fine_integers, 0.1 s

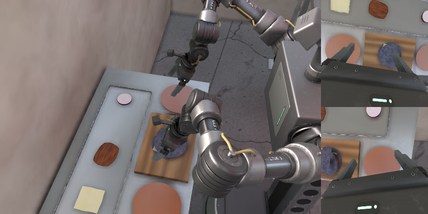R 516 -182 125, 46 8 -89, 18 -98 1, 110. L 531 164 173, 46 -10 -88, -21 -98 0, 110. Camera 471 803 1136, 6 -64 -76, -99 -10 0
51566,-18214,12522,-30056,-2713,-7368,10998,53095,16380,17294,29845,-3151,7411,10970

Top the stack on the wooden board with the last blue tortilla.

done
